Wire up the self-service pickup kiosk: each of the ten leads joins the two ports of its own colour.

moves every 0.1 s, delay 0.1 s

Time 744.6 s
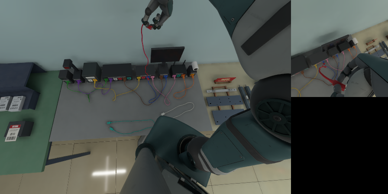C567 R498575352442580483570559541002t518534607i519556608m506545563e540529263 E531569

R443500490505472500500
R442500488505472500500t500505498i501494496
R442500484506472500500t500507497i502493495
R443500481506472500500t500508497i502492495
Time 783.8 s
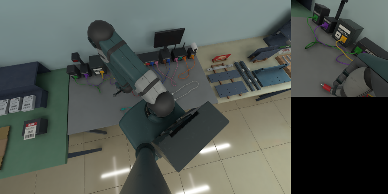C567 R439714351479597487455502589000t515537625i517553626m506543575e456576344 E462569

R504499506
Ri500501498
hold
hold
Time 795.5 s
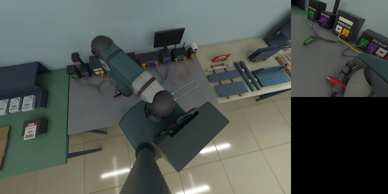C567 R433728352468594487461500592000t518535605i520556607m506544571e450594347 E462569

Rt500505499i499494498m500500497
Rt500506498i499494497m500500497
Rt501507497i501493496m500500497
Rt501509496i502491495m500500497
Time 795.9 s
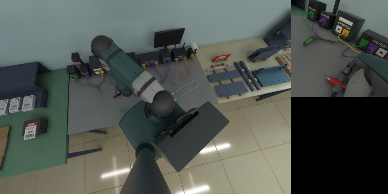C567 R433728352468594487461500592000t518534606i519556608m506544567e450593347 E462569

R501498499t501509495m500500497
R501494499
R500491498500499500500t501508496i501492496m500501498
R500489496t500504498i500495497
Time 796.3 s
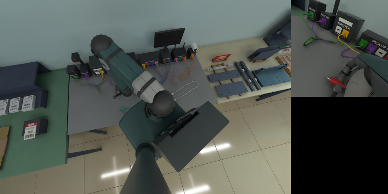C567 R433727352468594487461500592000t518535606i519556608m506544564e450592346 E462569

R500487495500499500500t501503499i500496498
R501486494500499500500
R501485494500499500500
R500486494500499500500t500504498
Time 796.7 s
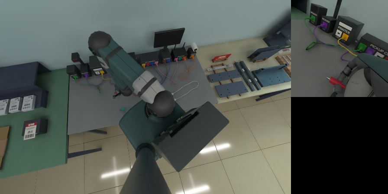C567 R434721350469594486460500592001t518534606i519556608m506545563e451587345 E462569

R500491496500499500500
hold
hold
hold
R508493512500505501500
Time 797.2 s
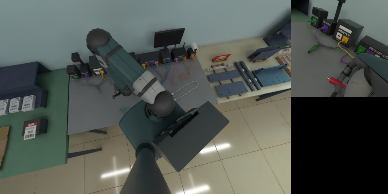C567 R434718348469594486459500591001t518534606i519556608m506545563e451584343 E462569

R517485524500510501500
R525478535500513501500
R529475541500515501500
R532475543500516501500
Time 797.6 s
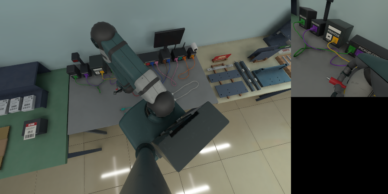C567 R439713357466594490469500595001t518534606i519556608m506545563e458578347 E462569

R534476544500516501500t500505497i501494497
R537479543500517501500t501506497i502493496
R540482542500517501500t501507496
R544487540500517501500t501508496i501491495
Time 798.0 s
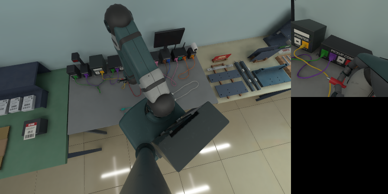C567 R452703374463593497492500600001t518534606i519556608m506545563e474568353 E462569

R545490538501516501500t501509495
R541494531501514501500
R533497524501511501500i502491495
R521499514500507500500t501509496
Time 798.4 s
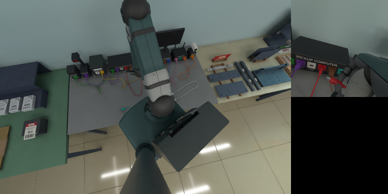C567 R469699389461592506514500599001t518535606i519556608m506545563e488564356 E462569

R513500508500504500500t500506498i501494497
R524500513501507500500t500503499i500496498
R540501522501512501500
R552501526501516501500i501496498
